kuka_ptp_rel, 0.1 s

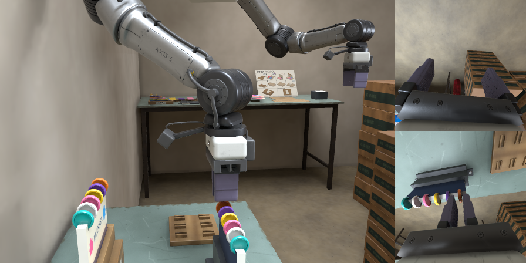R joints -51 31 27 93 48 -59 -36, 48 -573 162, 0 0 -100, -19 98 0, 14. L joints 36 18 -55 90 39 -98 52, 485 83 302, 0 0 -100, 0 100 0, 94. Torso joints 731. Base. Camera 50 -1130 387, -8 97 -21, 100 9 -1

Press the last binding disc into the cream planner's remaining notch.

R: PTP_REL {A1 -2.06, A2 0.21, A3 1.87, A4 3.25, A5 0.64, A6 -1.68, A7 1.52}
R: GRIP(54.3)
